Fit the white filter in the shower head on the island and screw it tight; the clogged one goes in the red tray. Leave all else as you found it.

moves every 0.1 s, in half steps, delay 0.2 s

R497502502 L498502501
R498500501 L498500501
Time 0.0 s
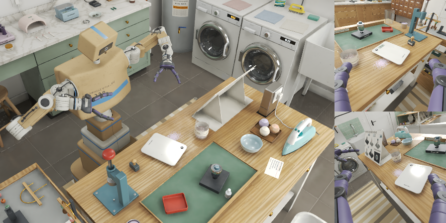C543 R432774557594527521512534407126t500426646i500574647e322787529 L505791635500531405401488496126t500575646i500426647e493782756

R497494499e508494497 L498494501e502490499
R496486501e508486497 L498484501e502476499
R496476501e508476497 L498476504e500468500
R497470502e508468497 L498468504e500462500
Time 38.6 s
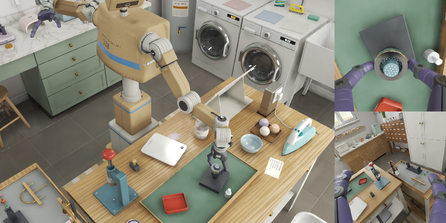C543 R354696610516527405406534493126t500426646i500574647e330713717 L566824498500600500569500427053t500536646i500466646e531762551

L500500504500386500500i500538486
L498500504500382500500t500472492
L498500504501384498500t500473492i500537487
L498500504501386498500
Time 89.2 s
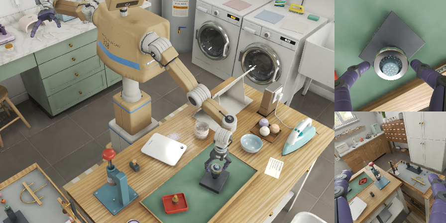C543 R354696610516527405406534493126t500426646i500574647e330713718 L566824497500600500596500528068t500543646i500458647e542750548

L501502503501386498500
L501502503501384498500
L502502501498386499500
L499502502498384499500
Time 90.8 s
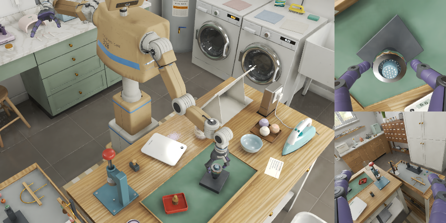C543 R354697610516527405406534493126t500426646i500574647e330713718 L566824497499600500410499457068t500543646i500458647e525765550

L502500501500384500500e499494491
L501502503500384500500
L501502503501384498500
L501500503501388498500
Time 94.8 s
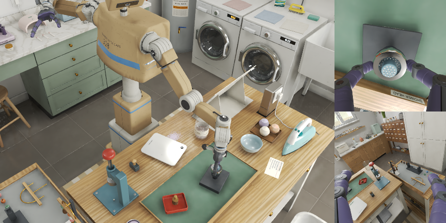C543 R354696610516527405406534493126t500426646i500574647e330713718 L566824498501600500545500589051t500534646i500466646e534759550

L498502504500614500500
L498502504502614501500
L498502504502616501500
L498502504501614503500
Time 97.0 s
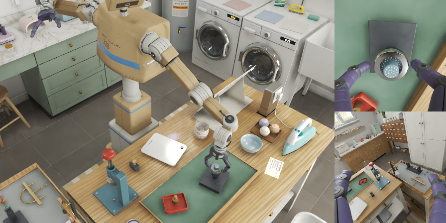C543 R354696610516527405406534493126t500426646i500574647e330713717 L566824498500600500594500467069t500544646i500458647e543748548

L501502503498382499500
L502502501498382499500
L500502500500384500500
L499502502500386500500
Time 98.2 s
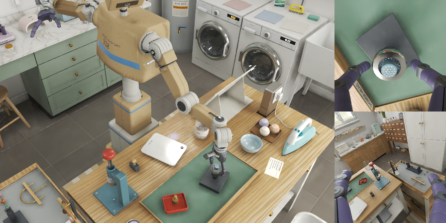C543 R354696610516527405406534493126t500426646i500574647e330713718 L566824498500600500445500584068t500543646i500458647e528763551

L499502502501384498500
L499502502501382498500
L501502503501384498500
L502500501498386499500
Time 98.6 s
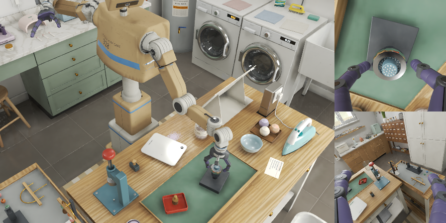C543 R354696610516527405406534493126t500426646i500574647e330713718 L566824498500600500400500507068t500543646i500458647e525766551

L502500501499386497500
L501500503501386498500
L501500503500384500500
L500502500500384500500
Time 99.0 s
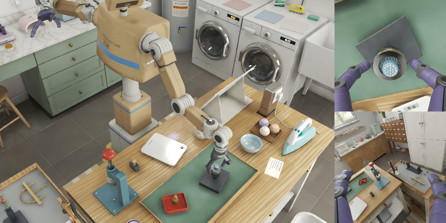C543 R354697610516527405406534493126t500426646i500574647e330713718 L566824498500600500427500432068t500543646i500458647e524765550

L500502500500386500500
L501502503500386500500e501490487
L501500503500386500500
L501502503502402501500
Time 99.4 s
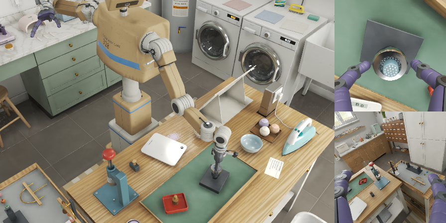C543 R354697610516527405406534493126t500426646i500574647e330713718 L566824498500600500490500401068t500543646i500458647e523764548

L502500501503424499500
L502500501501458498500
L501502503
L501502503500498500500
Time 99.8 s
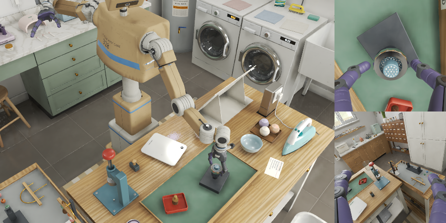C543 R354696610516527405406534493126t500426646i500574647e330713718 L566824498500600500560500420068t500543646i500458647e523761544

hold
hold
L499502502500502500500t500494500i500506500
Lt500488500i500512500
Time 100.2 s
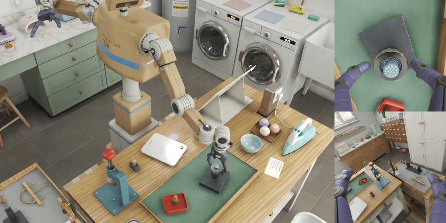C543 R354696610516527405406534493126t500426646i500574647e330713718 L566824498500600500563500422068t500543646i500458647e523761544

L501500503500504500500t500499500i500502500
L502500501500508500500t500493499i500511499
L501502503500526500500t500484496i500523494
L501502503500552500500t500471492i500539486
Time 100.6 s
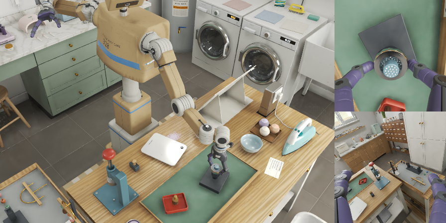C543 R354696610516527405406534493126t500426646i500574647e330713718 L566824498500600500561500421057t500538646i500464647e523761544

L501502503500582500500t500472491i500539485
L501500503499602502500t500471491i500539485
L501500503499614502500t500473492i500538486
L501500503500614500500t500475493i500537487
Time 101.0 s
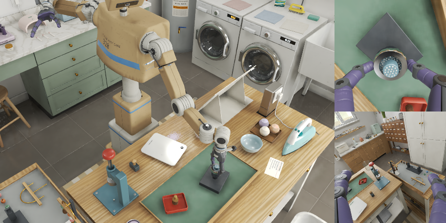C543 R354696610516527405406534493126t500426646i500574647e330713718 L566824498500600501522500402051t500534646i500467646e523762546

L501500503498614499500i500536488
L501500503497616501500t500476493i500535488
L501500503499614502500i500534488
L499502502500616500500
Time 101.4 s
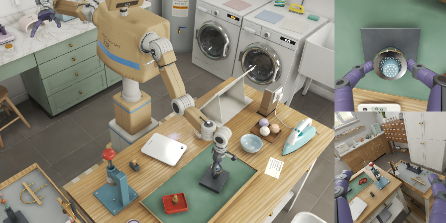C543 R354696610516527405406534493126t500426646i500574647e330713718 L566824498500600500444500417051t500534646i500466646e524765549

L499500502500614500500
L499500502499614502500
L499500502499616502500
L499500502497614501500
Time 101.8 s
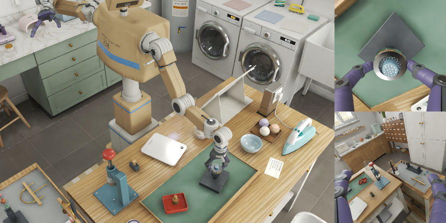C543 R354696610516527405406533493126t500426646i500574647e330713718 L566824498500600501401500486051t500534645i500466646e524766551

L499500502500616500500
L499500502500614500500e519486495
L499500502499614502500
L499500502499616502500
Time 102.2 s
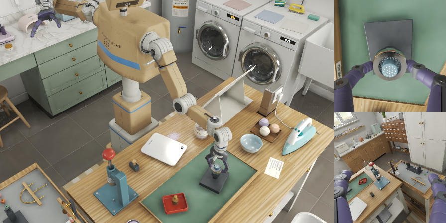C543 R354696610516527405406534493126t500426646i500574647e330713718 L566824498501600501429500570051t500534645i500466646e527765552

L499500502501618503500
L499500502502614501500
L499500502500614500500t500477494i500536488
L499500502499616502500
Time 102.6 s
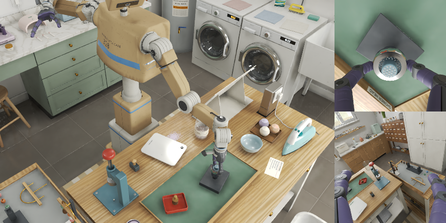C543 R354696610516527405406534493126t500426646i500574647e330713718 L566824498500600500493500600051t500534645i500466646e531762551

L499500502501616503500
L498502504502614501500
L498502504500616500500
L498500504500614500500i500534489
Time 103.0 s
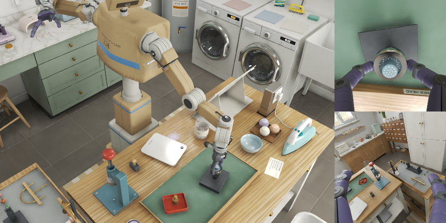C543 R354696610516527405406534493126t500426646i500574647e330713718 L566824498500600500569500573051t500534646i500467646e537757550

L498500504502614501500
L498502504502614501500i500533489
L500502504502616501500
L500500504500614500500i500532490e512478492
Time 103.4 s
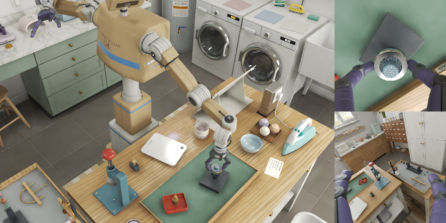C543 R354696610516527405406534493126t500426646i500574647e330713718 L566824498500600500599500489051t500535646i500467646e543748548

L501500503500616500500t500477494
L501502503500614500500
L501502503500598500500
L503502503500576500500
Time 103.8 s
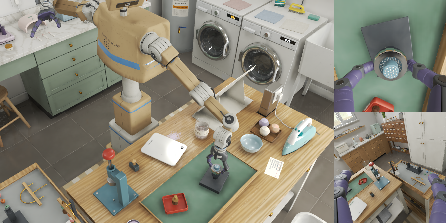C543 R354696610516527405406534493126t500426646i500574647e330713718 L566824498500600500568500427052t500535646i500467646e545745547

L501500503500546500500
L501500503500520500500
hold
hold
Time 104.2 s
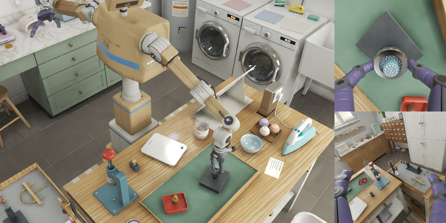C543 R353697610516527405406534493126t500426646i500574647e330713718 L566824498500600500529500404051t500535646i500467646e545742545

Lt500482496i500525493
Lt500494499i500509499
L503500503t500501500i500499500
L503496503t500503500i500497500
L502478501t500504500i500495500e505498504
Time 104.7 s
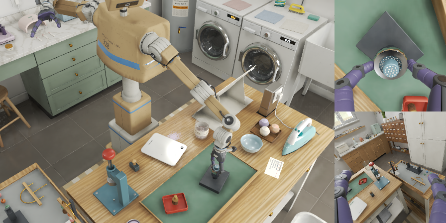C543 R354696610516527405406533493126t500426646i500574647e330713718 L566824498500600500528500404052t500535646i500467646e545742545

L501460498498496499500t500509500i500490500e502504505
L499464497496486498500t500507500e483536510
L499480502494474498500t500504500i500494500e463558510
L501492507496468498500i500498500e455558505
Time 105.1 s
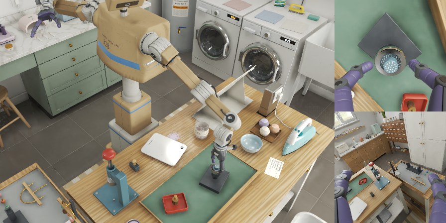C543 R354696610516527405406534493126t500426646i500574647e330713717 L566820498500600500529500404063t500541646i500461647e546743546

L501494507497466497500t500499500e460542498
L500494504496466498500
L501494503494466498500
L501486503490450498500e439540490
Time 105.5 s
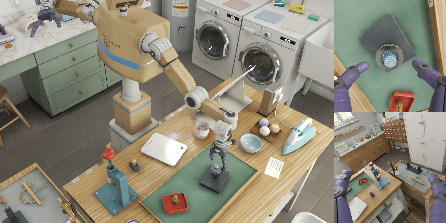C543 R354697610516527405406534493126t500426646i500574647e330713717 L566816498501600496547496412072t500545646i500456647e538754548

L498478504486422498500e410556492
L494472510482400501500e407554500
L493468512477394503500
L493470512474396506500
